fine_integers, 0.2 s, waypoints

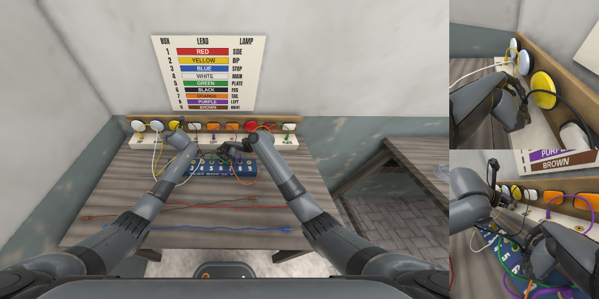R 558 17 67, -44 59 -68, 86 50 -12, 0, tips 14 35 107, 25 58 111, 6 45 63, -14 43 56. L 722 260 67, 71 -15 -69, -11 -99 11, 1, tips 18 -34 108, 25 -58 109, 6 -45 63, -14 -43 56. Base. Head 0 49. Camera 125 -1 631, 66 0 -75, 0 -100 0
55838,1673,6664,-12272,-20047,-3839,0,1428,3550,10747,2487,5775,11060,560,4500,6305,-1358,4306,5645,72207,25964,6673,27632,-912,11621,102,1785,-3428,10751,2500,-5847,10855,560,-4513,6273,-1359,-4311,5592,0,0,0,0,8495

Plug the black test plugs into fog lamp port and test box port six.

55980,1674,6106,-12268,-20014,-3858,0,2065,5742,9479,2290,3555,9399,560,4500,6246,-1359,4303,5654,72331,25987,6252,27655,-885,11532,36,2185,-5230,9851,2400,-4148,9755,560,-4514,6332,-1365,-4264,5651,3,4,0,19,8501
